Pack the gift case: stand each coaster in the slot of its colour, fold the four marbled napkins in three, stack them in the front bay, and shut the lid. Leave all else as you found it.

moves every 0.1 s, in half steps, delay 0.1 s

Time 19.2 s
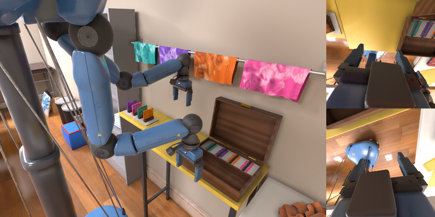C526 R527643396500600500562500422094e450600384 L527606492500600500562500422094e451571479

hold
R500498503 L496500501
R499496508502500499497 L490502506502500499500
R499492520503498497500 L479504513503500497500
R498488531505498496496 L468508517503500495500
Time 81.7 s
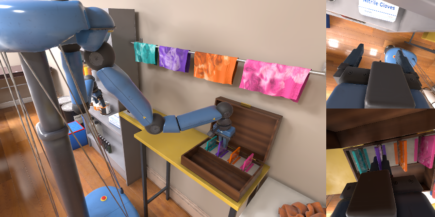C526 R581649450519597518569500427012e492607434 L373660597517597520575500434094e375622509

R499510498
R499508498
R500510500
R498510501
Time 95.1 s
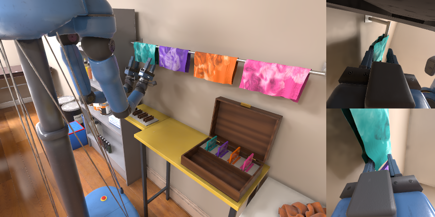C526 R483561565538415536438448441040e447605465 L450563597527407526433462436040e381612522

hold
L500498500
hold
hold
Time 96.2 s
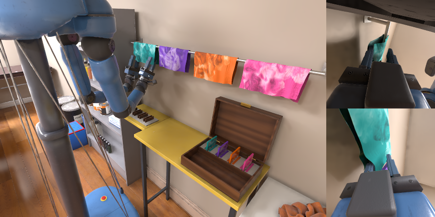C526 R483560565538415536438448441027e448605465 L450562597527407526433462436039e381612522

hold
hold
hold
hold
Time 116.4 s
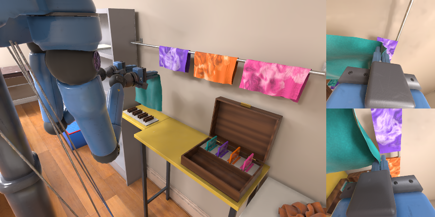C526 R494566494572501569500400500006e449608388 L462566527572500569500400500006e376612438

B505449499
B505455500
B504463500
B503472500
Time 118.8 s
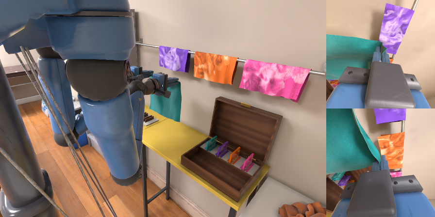C526 R518568470572506569505400504006e472609363 L486568503572506569504400504006e398612416

R544520465488500513500 L544520465486500515500
R551524458485500516500 L550522460485500516500
R557528453483500517500 L556528454483502517500
R560530451482500519500 L560530451482502519500
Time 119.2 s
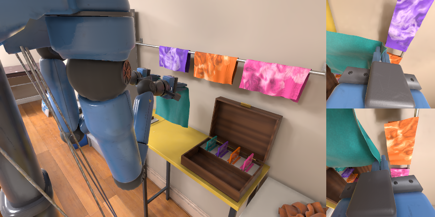C526 R528573462571521568515402514006e475609360 L496573495570521568515402514006e403612421

R562530449480502520500 L563530448480500520500
R563528448480502520500 L563530448480500520500
R563528448482500519500 L563530448482500519500
R562528446483500517500 L562528446482502519500
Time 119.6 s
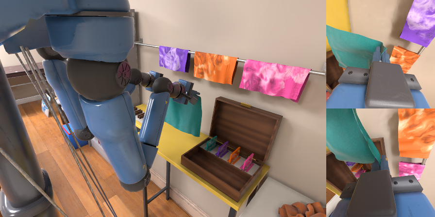C526 R542579450566541563529409528006e479609359 L510580484566540563529408528006e415612427

R561528445483500517500 L562526446482502519500
R561526445483500517500 L561526445483500517500
R561524445483500517500 L561524445483500517500
R561522445483502517500 L561522445485502516500
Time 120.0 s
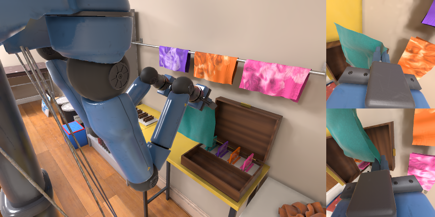C526 R555586438559557557541418539006e486609359 L524586472559557557541418539006e430608428

R561522445485502516500 L559522443485502516500
R559520443486500515500 L559522443486500515500
R556520446488500513500 L556520446488500513500
R553522449486500512500 L553522449486500512500
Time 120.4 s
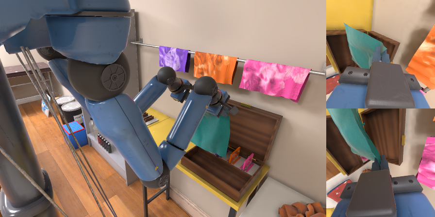C526 R569590426552569550550428548006e495607359 L537591460552569550550428548006e444603426

R549526453488500510500 L549526453488500510500
R543528458491500511500 L543528458489502509500
R538528465492502509500 L535526464489502509500
R532526470492502507500 L532526470491500508500
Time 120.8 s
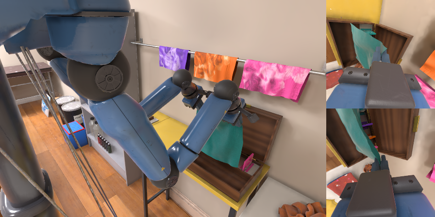C526 R579597416546577544556437553006e502605358 L548597450546577544556436553006e454597423

R524524476494500505500 L526524478494500505500
R518522481494500505500 L518522481495500504500
R514518488 L512518487497500503500
R508516493497500503500 L508516493497502503500
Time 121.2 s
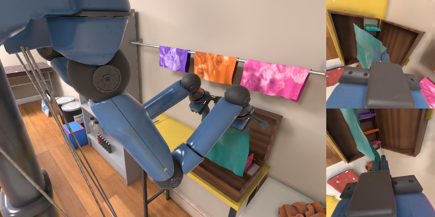C526 R585602411542581540559442556006e505604357 L553602445542581541558441556006e459594422

R502512496 L505512496
R502508499 L502508499
R502504499 L500504497
hold
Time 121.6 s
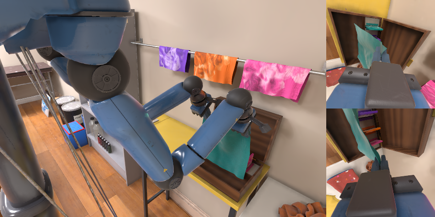C526 R586605410541582540559443556006e505604356 L554604444542582539559443556006e459594422

hold
hold
hold
hold
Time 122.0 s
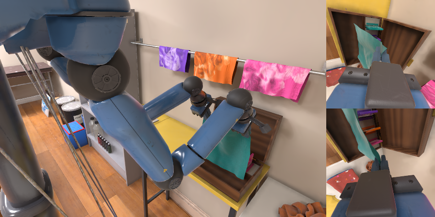C526 R586605410541582540559443556006e505604356 L554605444542582539559442556006e459594422

hold
R499498498
hold
hold
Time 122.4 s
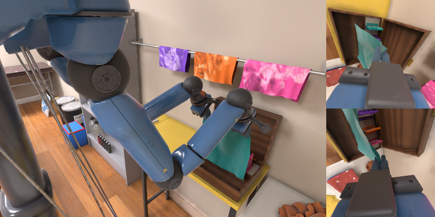C526 R586604410542582540559443556006e505604356 L554605444542582539559442556006e459594422

R500500500
hold
hold
hold
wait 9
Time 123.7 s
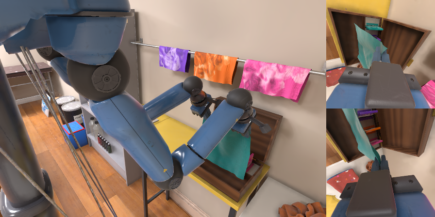C526 R586605410541582540559443556006e505604356 L554605444542582539559442556006e459594422

hold
hold
hold
hold
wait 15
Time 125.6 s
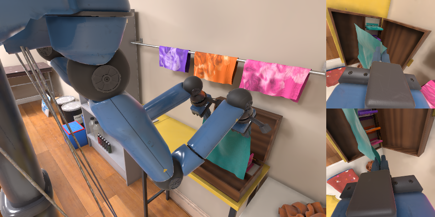C526 R586605410542582540559443556006e505604356 L554605444542582539559442556006e459594422

hold
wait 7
R501502502 L501502502
R503508503 L503508503
R505514506 L504514507
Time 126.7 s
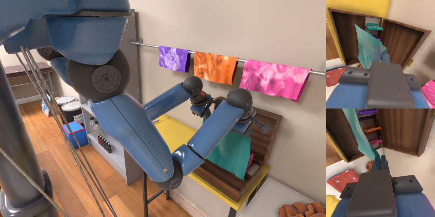C526 R586605410541582540559443556006e505604356 L554605444542582539559442556006e459594422

R507520508 L505522509
R502526506 L504528507
R498530501 L500528503
R493528495 L492528494
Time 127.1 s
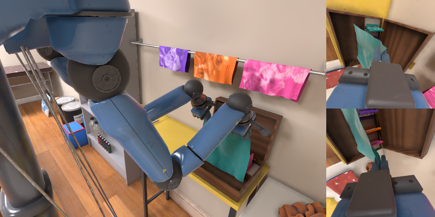C526 R587609412541582540560443556006e504604356 L555609446542582539559443556006e458595422

R487526488 L487526488
R480524483 L480524483
R476524478 L479522479
R478520477 L478522477
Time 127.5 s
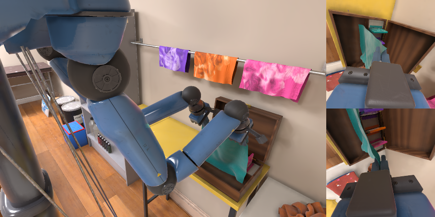C526 R584616410541582540560443556006e499607353 L553615443542582539559442556006e454598422

R478520477 L476520478
R476522478 L476522478
R477522480 L476522478
R477520480 L476522478
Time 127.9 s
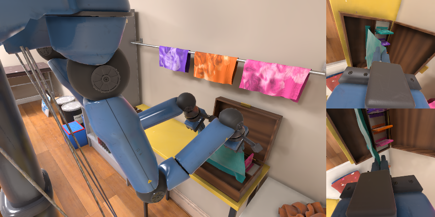C526 R579620405542582540559443556006e492609349 L548620438542582539559442556006e448601420

R476520478 L478520477
R475522477 L478520477
R478522477 L476520478
R479522479 L476522478
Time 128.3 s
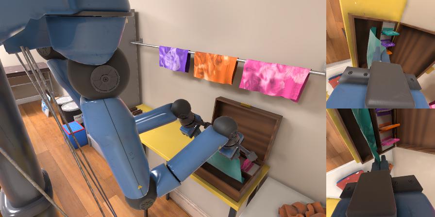C526 R574625400541582540559443556006e485611345 L543625434542582539559442556006e443604418

R477520480 L477522480
R479518481 L481518482
R483516483 L484514485
R488512489 L488512489
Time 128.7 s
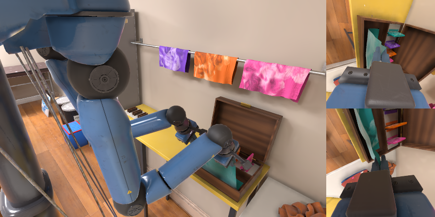C526 R569630395542582540559443556006e478612341 L538630429542582539559442556006e438606417

R492506494 L493508492
R497502497
hold
hold
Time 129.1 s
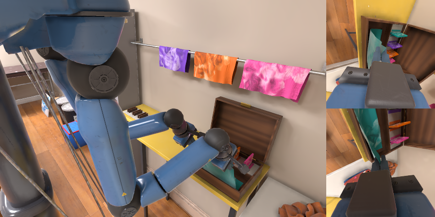C526 R568631393542582540559443556006e475612340 L536631427542582539559442556006e436606417

hold
hold
hold
hold
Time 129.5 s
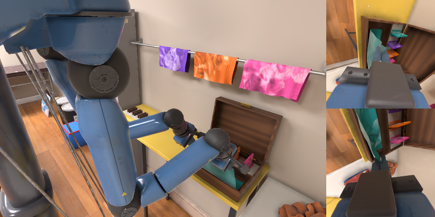C526 R568632394541582540559443556006e475612340 L536632427542582539559442556006e436606417

hold
hold
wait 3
R501502502 L501504502
R504508505 L503508503
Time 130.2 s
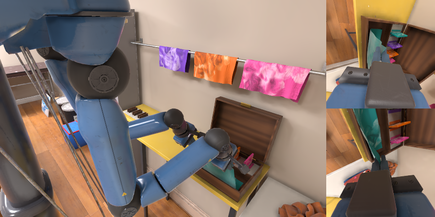C526 R568632394542582540559443556006e475612340 L536632427542582539559442556006e436606417

R508516509 L507514508
R512522511 L510520512
R517524514 L516526515
R519526518 L519528518
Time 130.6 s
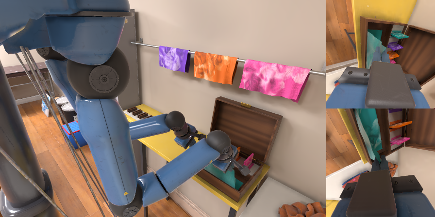C526 R570636396541582540560443556006e476612340 L538635429542582539559442556006e436606418

R520528520 L520526520
R521526521 L523524520
R522522523 L524522522
R524522522 L522522523
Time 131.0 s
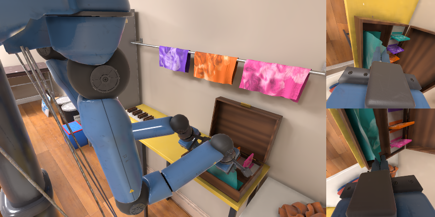C526 R575641400541582540559443556006e480612342 L543641434542582539559443556006e439605419

R524522522 L522522523500500500500
R524522522 L522522523
R524522522 L524522522
R522522523 L524522522
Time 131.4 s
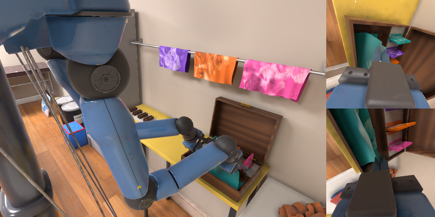C526 R580647405541582540560443556006e485611345 L548646439542582539559443556006e443603420

R522520523 L522522523
R522522523 L524522522
R524522522 L522522523
R523522520 L522520523
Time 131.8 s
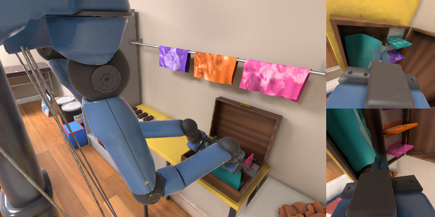C526 R585652410541582540560443556006e490610348 L554652444542582539559443556006e448601422

R520518520 L520520520
R517516517 L517516517
R510512512 L512510511
R507506508 L508506506
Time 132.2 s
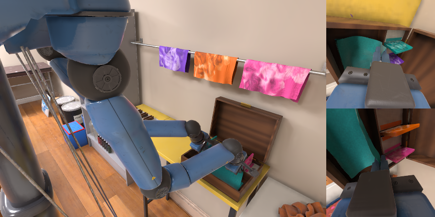C526 R590656414541582539560443556006e495608352 L558656448542582539559443556006e453598423

hold
R500500500
hold
hold
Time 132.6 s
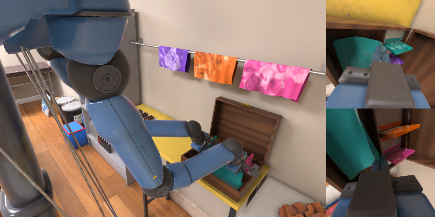C526 R590657415542582540559443556006e496608352 L558657449542582539559443556006e455597424

hold
hold
hold
hold
